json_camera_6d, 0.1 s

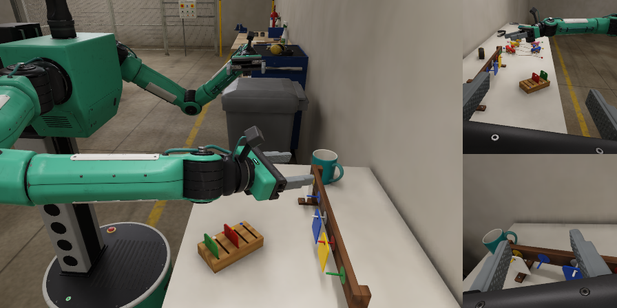R 131 29 601, 87 -4 49, 43 57 -70, 67. L 50 -292 1029, -9 53 -84, -99 1 11, 110. Camera 550, 0 -88 -47
{"right": {"position": [0.131, 0.029, 0.601], "rotation": [0.251, -0.820, -0.514, 0.427, 0.570, -0.701], "gripper": 0.067}, "left": {"position": [0.050, -0.292, 1.029], "rotation": [-0.067, -0.847, -0.527, -0.994, 0.012, 0.108], "gripper": 0.110}}

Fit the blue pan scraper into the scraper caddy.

{"right": {"position": [0.143, 0.044, 0.613], "rotation": [0.413, -0.787, -0.458, 0.387, 0.607, -0.694], "gripper": 0.067}, "left": {"position": [0.050, -0.292, 1.029], "rotation": [-0.068, -0.848, -0.526, -0.994, 0.012, 0.109], "gripper": 0.110}}
